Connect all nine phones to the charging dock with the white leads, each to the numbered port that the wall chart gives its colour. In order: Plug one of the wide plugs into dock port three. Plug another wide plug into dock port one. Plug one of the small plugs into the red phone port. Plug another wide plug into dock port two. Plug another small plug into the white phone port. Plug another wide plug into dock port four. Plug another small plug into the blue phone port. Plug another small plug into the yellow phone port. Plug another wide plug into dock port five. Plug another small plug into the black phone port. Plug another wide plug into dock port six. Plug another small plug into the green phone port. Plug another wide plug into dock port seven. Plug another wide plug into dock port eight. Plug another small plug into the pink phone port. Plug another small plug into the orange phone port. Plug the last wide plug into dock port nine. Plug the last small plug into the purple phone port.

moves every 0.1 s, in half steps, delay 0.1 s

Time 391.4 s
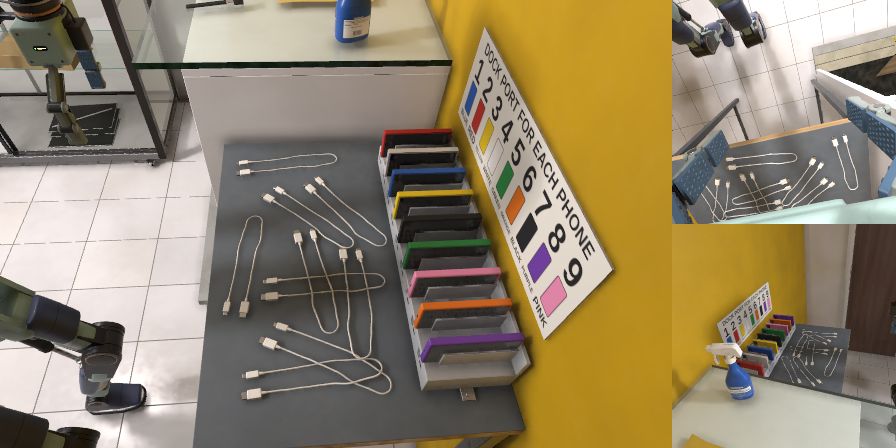C552 R398631408501600501490500599138e340538346

hold
B504501500
B515504500
B529509500
B541513500
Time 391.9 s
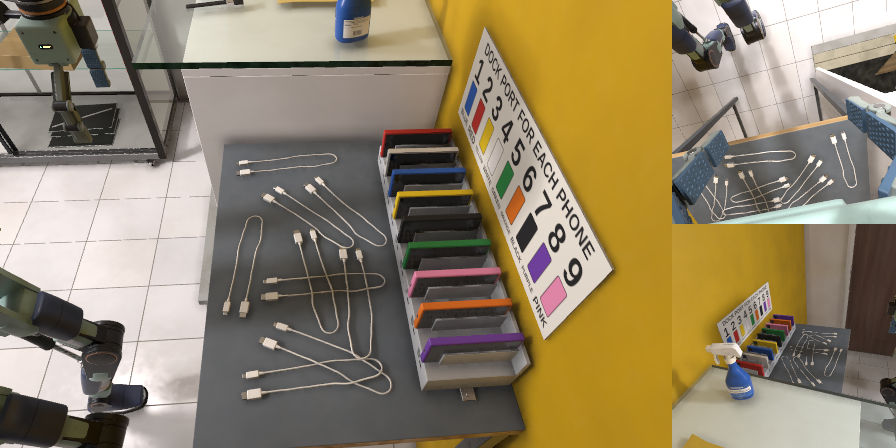C552 R401631410501600501490499599138e342538347

B550515500
B554516500
B554516500
B549515499
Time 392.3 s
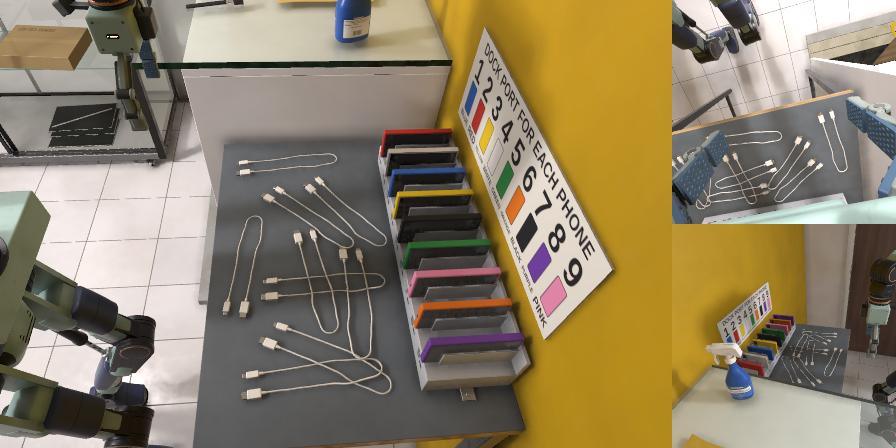C552 R423631419501600501490499599138e363538355

B540512499
B528509500
B514505500
hold
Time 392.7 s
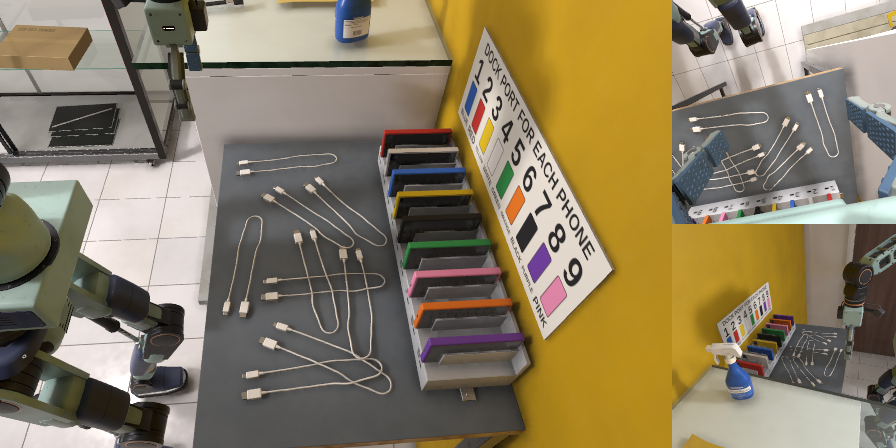C552 R439632426500600500490500600138e380538363

hold
hold
hold
hold
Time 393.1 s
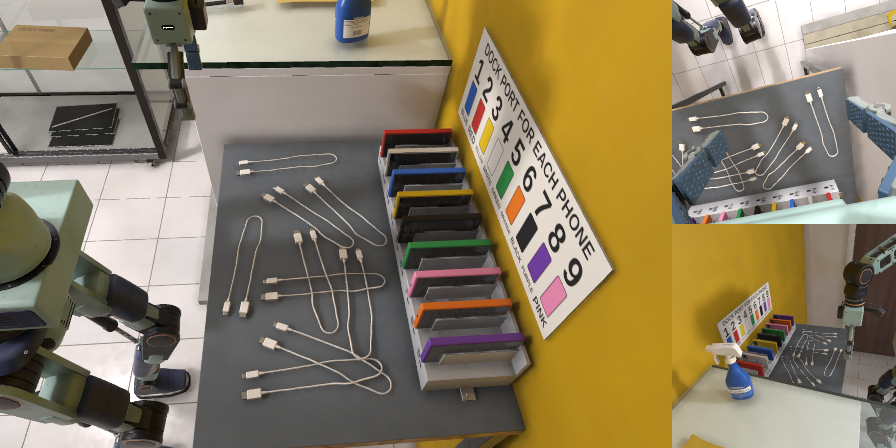C552 R439631426501600501490500600138e381538363

hold
R511500491500498500500
R525498477
R544496459500494500500
R561494445500492500500
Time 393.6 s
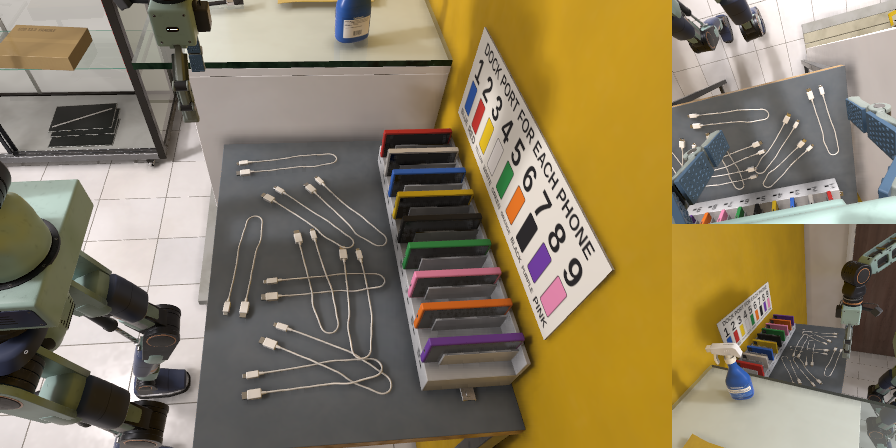C552 R441631423501600500489500599138e381538363

R571494435500492500500
R577494430500490500500
R579496429500490500500
R580494428499490498500
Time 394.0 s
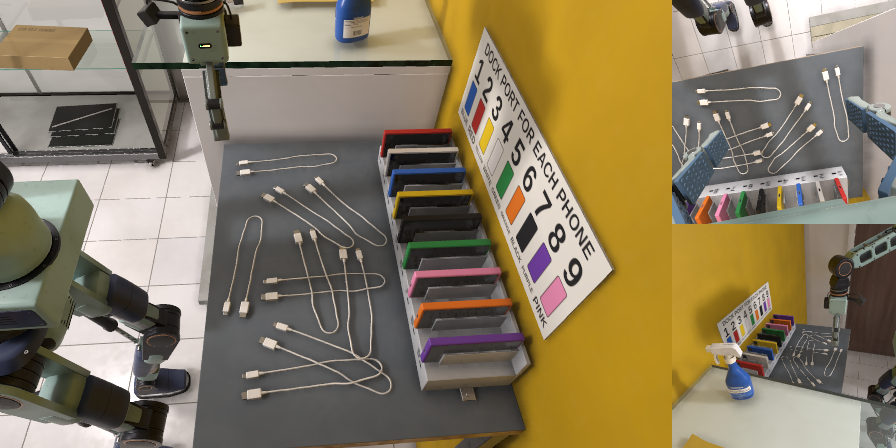C552 R456630410500600501482499598138e386539361

R579494429499490498500
R579494429499490498500
R579494429500490500500
R580494430500490500500
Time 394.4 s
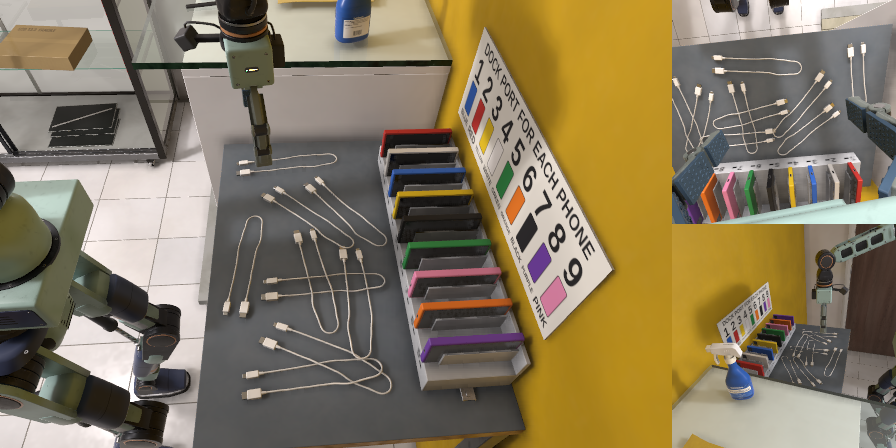C552 R474628394500600501474499597138e395541358

R580496430499490498500
R580496430499490498500
R577494430499490498500
R577494430499490498500
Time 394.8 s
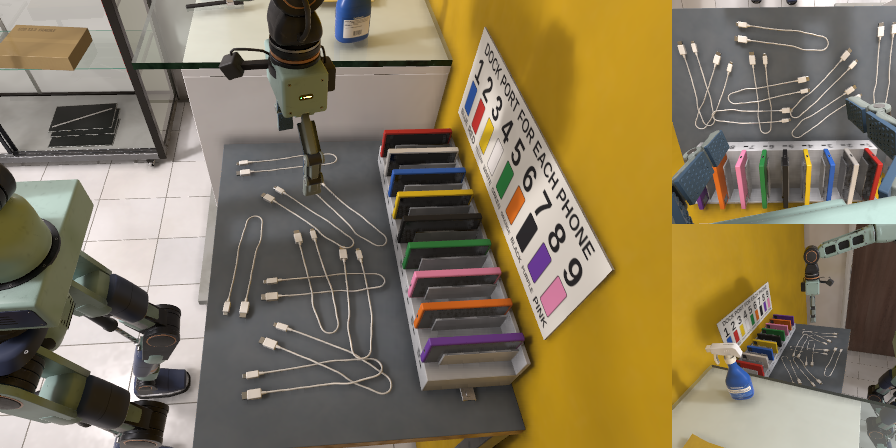C552 R492627379500600501466499594138e408546354

R575494434499490498500
R568496440499492498500
R549498455499494498500
R531498472
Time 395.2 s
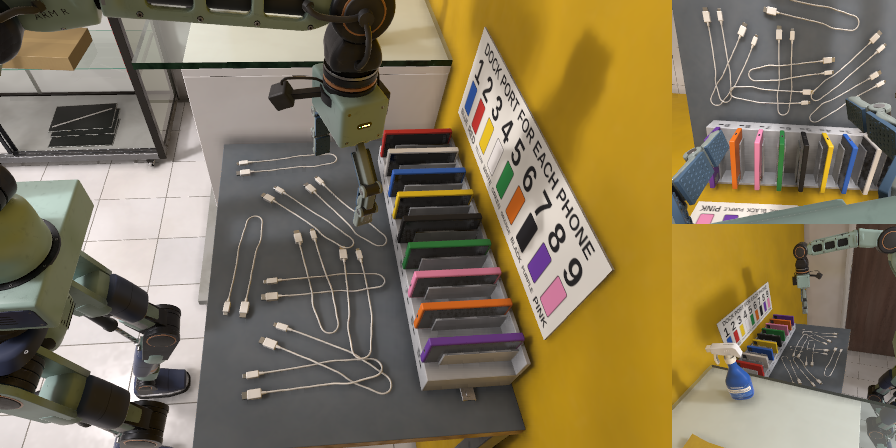C552 R506626365500600500460499592138e422553349

R516498487
hold
hold
hold
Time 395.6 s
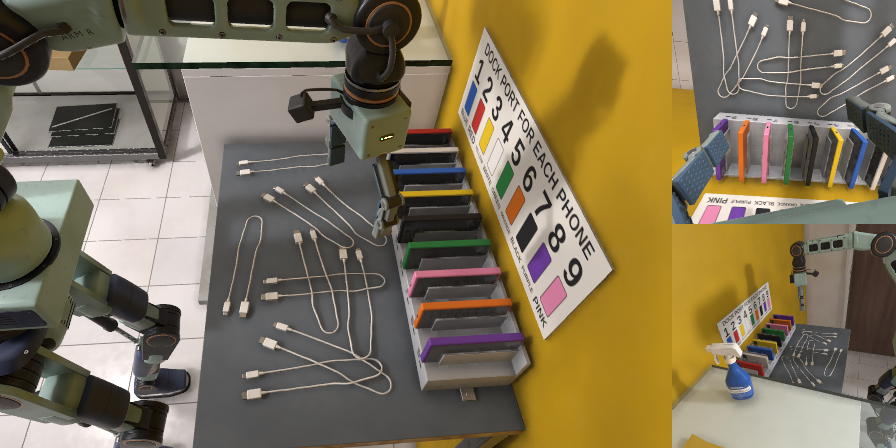C552 R512626360500600500458500591138e425556348

R500502500
R500510500e499508493
R500518500e499520493
R500528500e499530498
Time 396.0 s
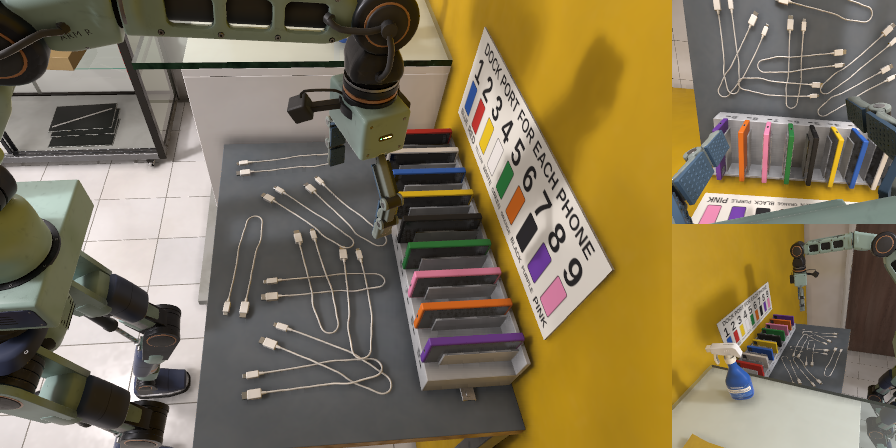C552 R512626360501600500458500591138e425557348

R498536501e498536501
R498544501e499540498
R500550500e499542498
R500548500e500540500
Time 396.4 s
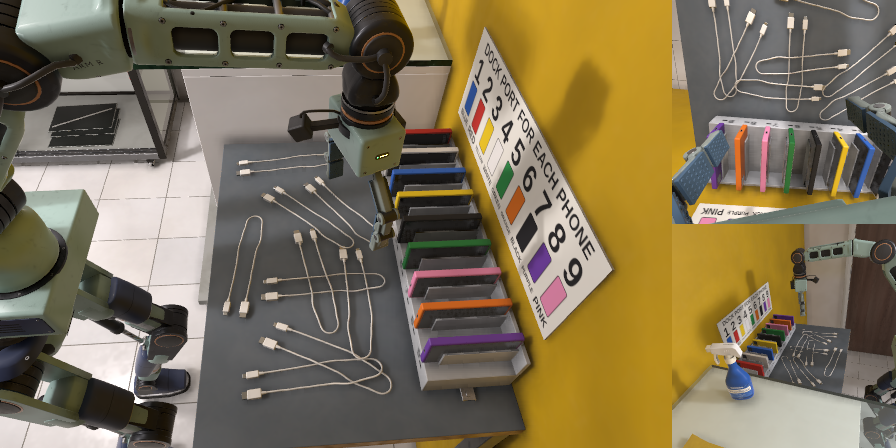C552 R512634360500600500459500591138e425564347

R500544500e500540500
R501538502e500538500
R500536500e500538500
R500538500e500538500
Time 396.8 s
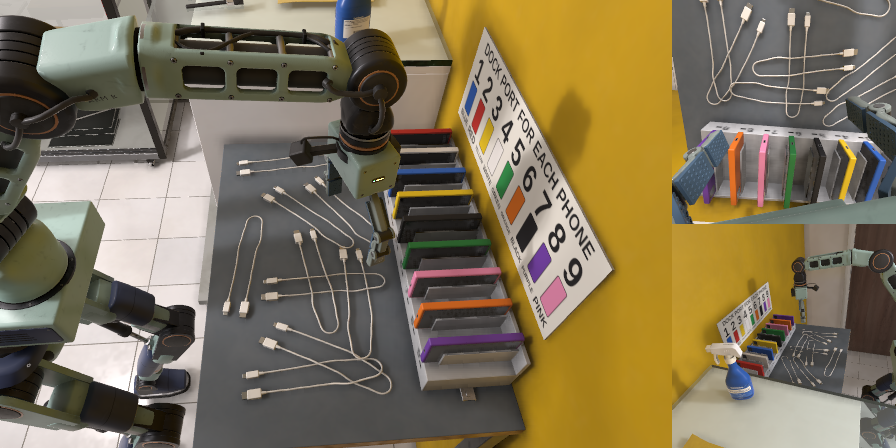C552 R512644360500600500459500591138e425573347

R500538500e500538500
R502536499e500538500
R500536500e500538500
R500540500e500538500
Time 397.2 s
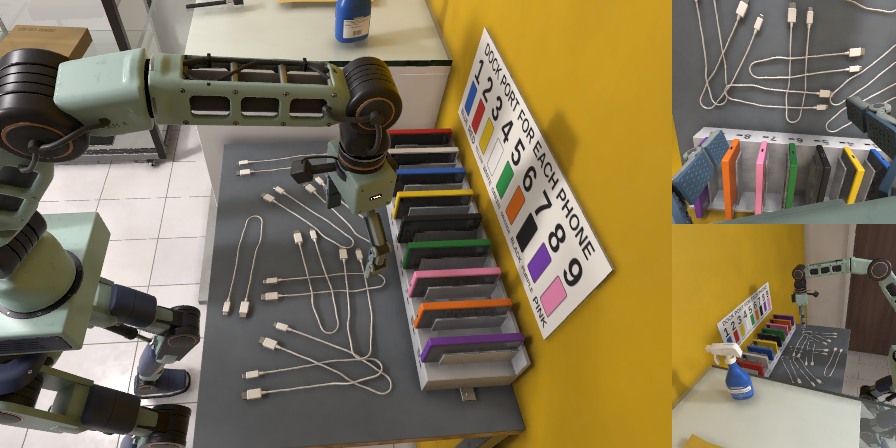C552 R512653360501600500459500591138e425582347

R500538500e500538500
R500536500e500538500
R500536500e498540501
R500538500e498540501
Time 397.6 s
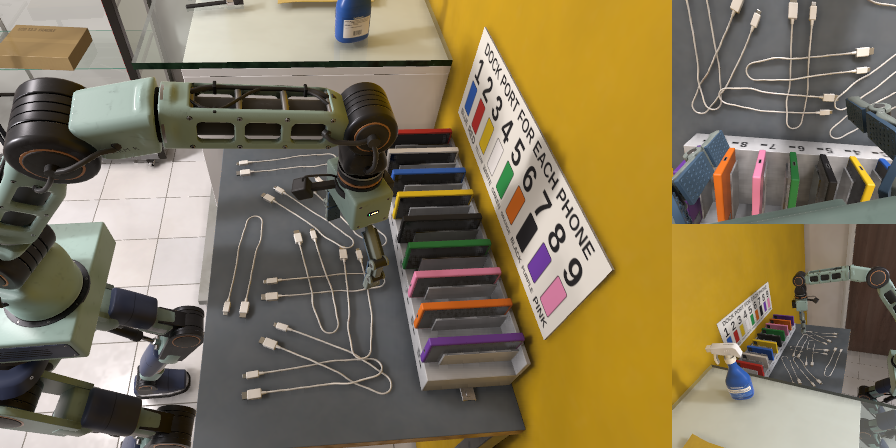C552 R512661360500600500459500591138e425590347

R500540500e499540498
R500540500e499540498
R500538500e500540500
R500540500e500540500
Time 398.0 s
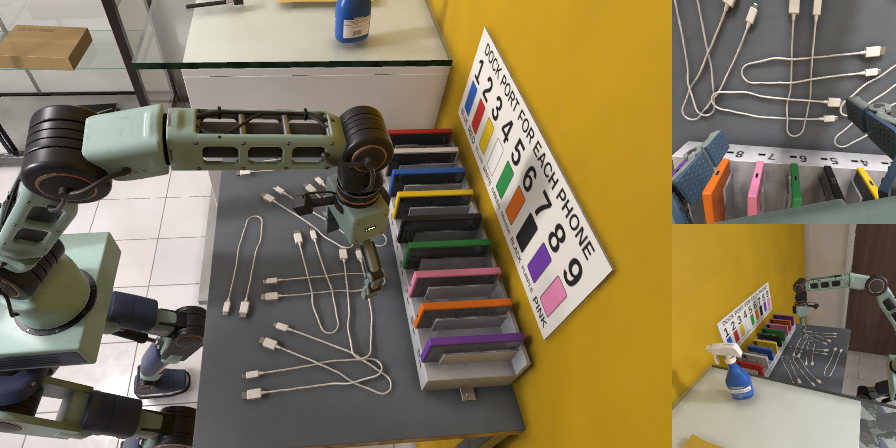C552 R512670360501600500459500591138e425599347

R500542500e500540500
R500540500e500540500
R500540500e500540500
R500538500e500540500
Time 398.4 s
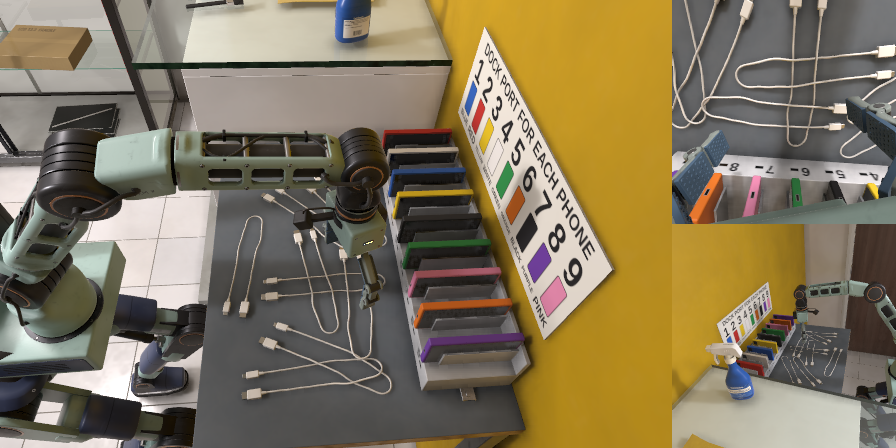C552 R512679360500600500459500591138e425608347

R500532500e498540501
R500524500e498536501
R500514500e500520500
Re500506500
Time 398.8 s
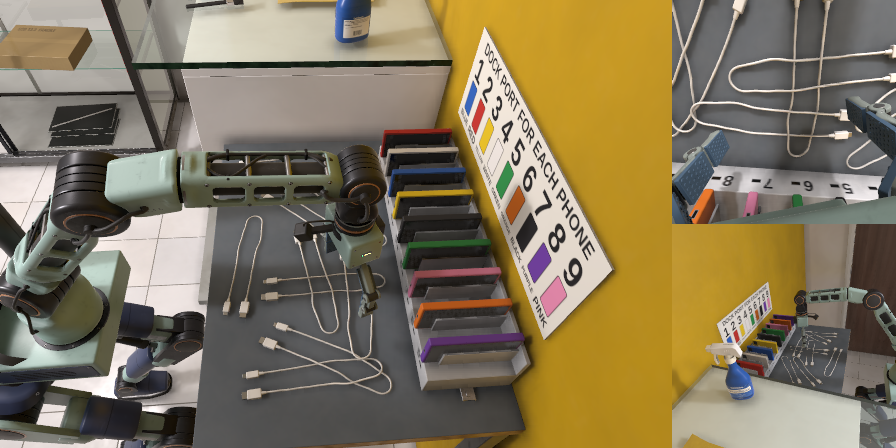C552 R512686360501600500459500591138e425617348

hold
hold
R495498509502490499460
R487496518502480499460
R477490532502468496460
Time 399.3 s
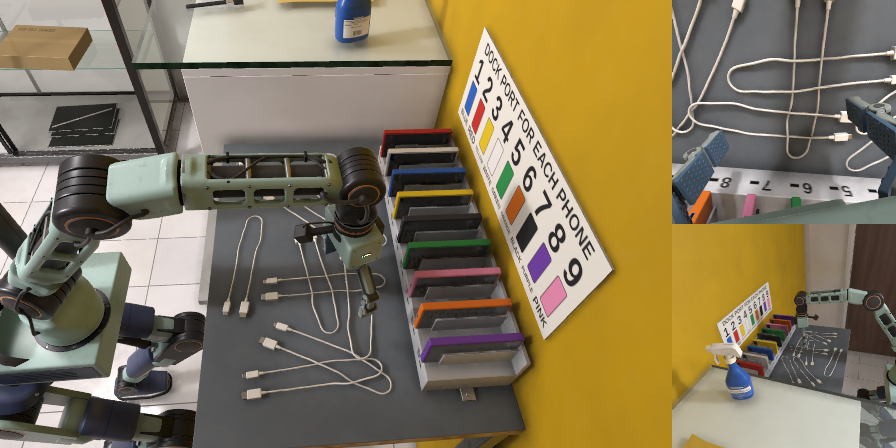C552 R512686361501600501456500590138e425617348

R470488542503456495460
R464486547503450495460
R462490551505446496460
R461494554506444498460
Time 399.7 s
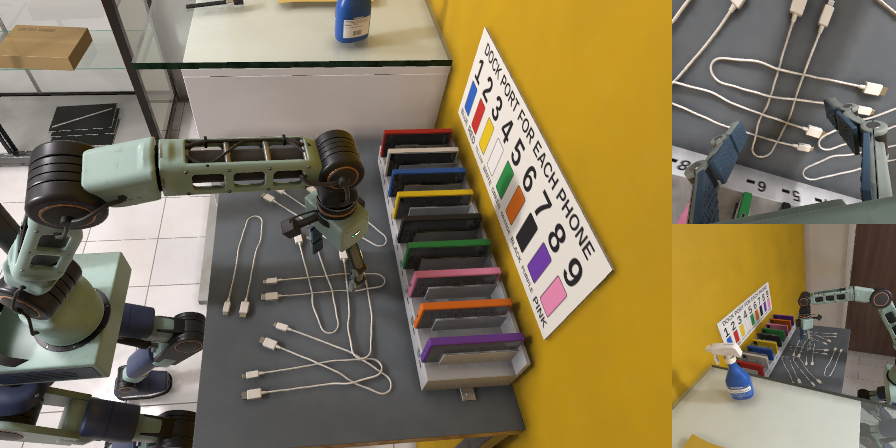C552 R507684368503600502434500575100e417612348

R463498553506446498460
R463500553507446497462
R463500553507446497500
R461500554507444499500
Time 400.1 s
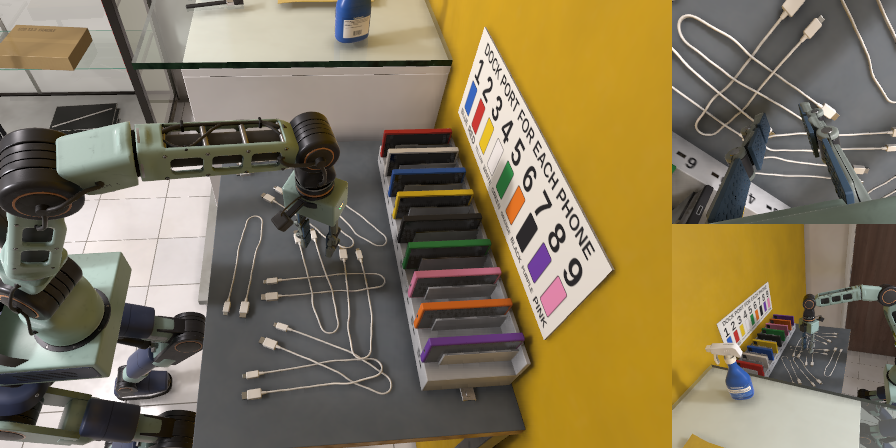C552 R497683381504600509407501536034e411608349

R464500554507446499500
R464500554508446501500
R463500553507446502500
R463502553507446502500
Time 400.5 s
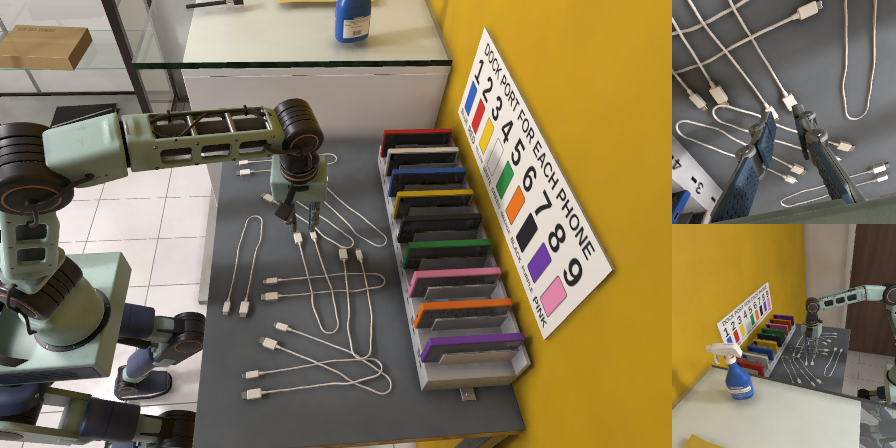C552 R489683394500599515400501494025e408607349

R464500554507446502500
R464500554507444502500
R464500554507444505500
R463500556507444505500
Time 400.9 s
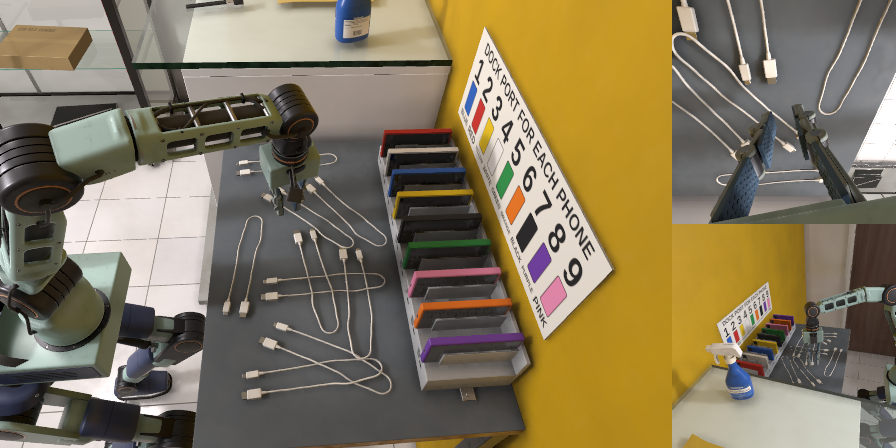C552 R481683405492598517411501454025e410608350

R466500556507446505500e537520504
R466500556505446506500
R466502556505446506500
R465502559504446505500
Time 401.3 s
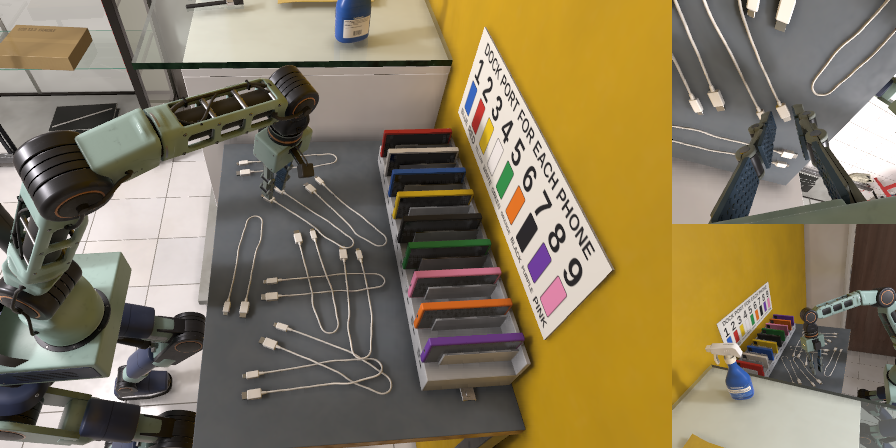C552 R472683418481597515439500421025e418612352

R464502557502444506500
R464506557503444507500
R466510556503446507500
R467514555501448507500
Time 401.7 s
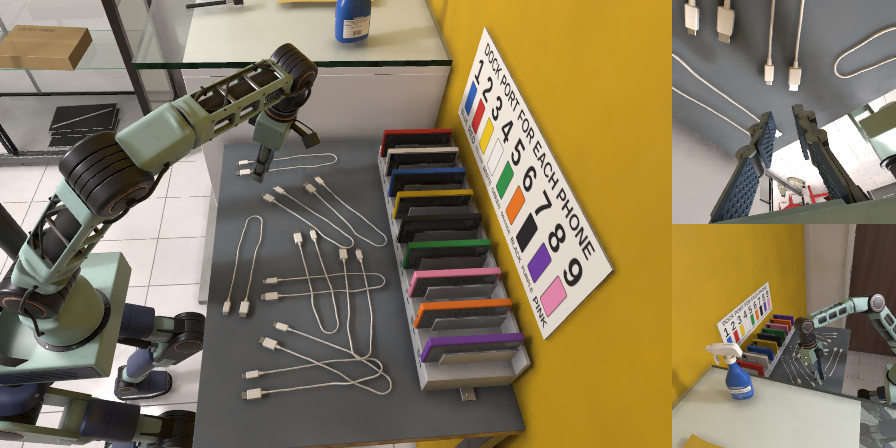C552 R464684431471596507477500403025e427618359

R469516554499452506500
R475512539501464504500
R485506523501478502500
R493502511501490502500
